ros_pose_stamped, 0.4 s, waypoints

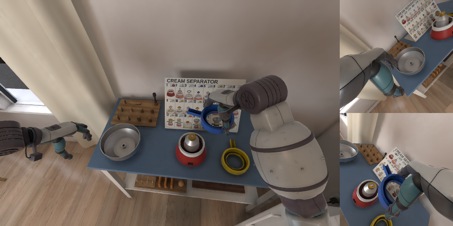R 539 -410 296, 2 -1 -100, 97 26 2, 119, tips 21 -16 151, 30 130 153, 6 127 155. L 520 169 220, 0 0 -100, -87 50 0, 76, tips 21 -9 153, 34 -106 154, 9 -106 154. Base. Camera 147 -222 810, 65 -1 -76, -8 -99 -6
right_pose: {position: {x: 0.5388, y: -0.4103, z: 0.2962}, orientation: {x: 0.610, y: 0.793, z: 0.003, w: 0.012}}
right_gripper: {position: 0.1190}
right_thumb: {thumb_x: 0.0212, thumb_y: -0.0161, thumb_z: 0.1507}
right_index: {index_x: 0.0304, index_y: 0.1303, index_z: 0.1534}
right_middle: {middle_x: 0.0058, middle_y: 0.1268, middle_z: 0.1549}
left_pose: {position: {x: 0.5202, y: 0.1694, z: 0.2203}, orientation: {x: -0.502, y: 0.865, z: 0.000, w: 0.001}}
left_gripper: {position: 0.0762}
left_thumb: {thumb_x: 0.0210, thumb_y: -0.0094, thumb_z: 0.1533}
left_index: {index_x: 0.0342, index_y: -0.1058, index_z: 0.1545}
left_middle: {middle_x: 0.0093, middle_y: -0.1063, middle_z: 0.1544}
base: {forward: 0.0000, left: 0.0000, turn_left: 0.000}

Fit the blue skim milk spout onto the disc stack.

right_pose: {position: {x: 0.5447, y: -0.3406, z: 0.2862}, orientation: {x: 0.492, y: 0.871, z: 0.008, w: 0.008}}
right_gripper: {position: 0.1093}
right_thumb: {thumb_x: 0.0220, thumb_y: 0.0114, thumb_z: 0.1553}
right_index: {index_x: 0.0292, index_y: 0.1124, index_z: 0.1580}
right_middle: {middle_x: 0.0065, middle_y: 0.1164, middle_z: 0.1557}
left_pose: {position: {x: 0.5210, y: 0.1700, z: 0.2197}, orientation: {x: -0.504, y: 0.864, z: -0.002, w: 0.005}}
left_gripper: {position: 0.0770}
left_thumb: {thumb_x: 0.0211, thumb_y: -0.0092, thumb_z: 0.1533}
left_index: {index_x: 0.0342, index_y: -0.1060, index_z: 0.1545}
left_middle: {middle_x: 0.0093, middle_y: -0.1064, middle_z: 0.1544}
base: {forward: 0.0003, left: 0.0004, turn_left: 0.000}
